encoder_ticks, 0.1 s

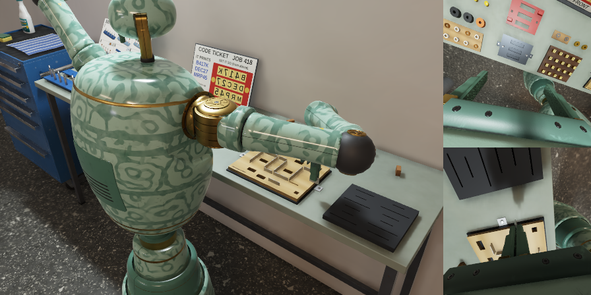R joints 95 77 -103 124 109 -93 -15, 364 -352 959, 0 -1 -100, -100 -2 0, 1. L joints 16 134 -8 106 164 -100 45, 336 460 1234, 0 0 -100, 15 -99 0, 110. Torso joints 361. Base. Camera -529 -812 1692, 61 58 -54, 67 -74 -3
3123,2928,871,3462,3286,987,1875,1,2231,3575,1951,3255,3914,912,2558,110,361,0,0,2048

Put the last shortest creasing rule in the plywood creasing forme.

3107,2848,870,3497,3264,993,1990,0,2232,3575,1951,3255,3914,912,2558,110,361,0,0,2048
